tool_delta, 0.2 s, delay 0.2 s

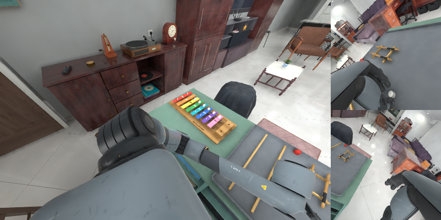R 488 211 -389, 0 100 0, 88 0 47, 96, tips 17 -13 122, 29 106 123, 6 107 125, -18 107 121. L 454 540 89, -1 100 0, -97 -1 -24, 23, tips 17 -27 123, 25 -67 125, 6 -67 125, -13 -40 67. Base. Head 62 46. Camera 575, 0 72 70, 100 0 0

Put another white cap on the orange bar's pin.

R500500500t500500500 L501500516500500500501t500500500i500500500m500500500r500500500
